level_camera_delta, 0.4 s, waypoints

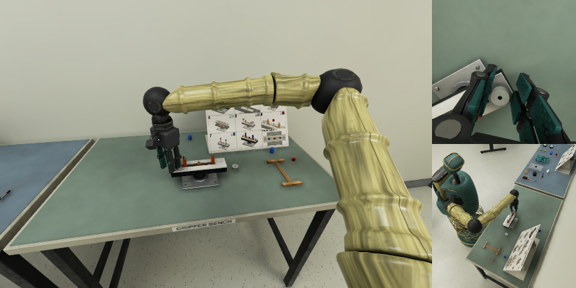R -167 392 495, 1 100 0, -81 1 59, 33. Head -14 32. Camera 487, 0 53 85, 100 0 0

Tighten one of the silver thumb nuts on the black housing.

R502500500499492500486
